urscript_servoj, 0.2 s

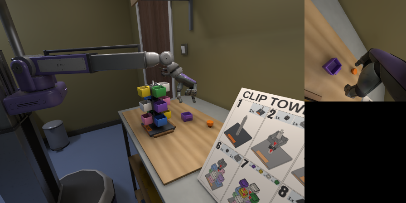R joints 29 88 246 -9 -55 -30, 753 -425 128, -22 -38 -90, 98 -11 -19, 35, tips 15 10 122, 15 85 123, 6 36 87, -9 32 78, -18 32 70. Torso joints 702. Base. Camera 342 -1020 395, 33 88 -34, 92 -38 -10
servoj([0.5033, 1.5351, 0.246, -0.1509, -0.9627, -0.5162])
rq_move(158)
set_thumb([0.015, 0.010, 0.122])
set_index([0.015, 0.085, 0.123])
set_middle([0.006, 0.036, 0.087])
set_ring([-0.009, 0.032, 0.078])
set_little([-0.018, 0.032, 0.070])
set_torso([0.702])
set_base([0.000, 0.000, 0.0000])

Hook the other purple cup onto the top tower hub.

servoj([0.4512, 1.4762, 0.245, -0.3024, -0.9100, -0.3906])
set_index([0.015, 0.084, 0.123])
set_middle([0.006, 0.036, 0.086])
set_ring([-0.009, 0.031, 0.077])
set_base([0.000, 0.000, 0.0001])
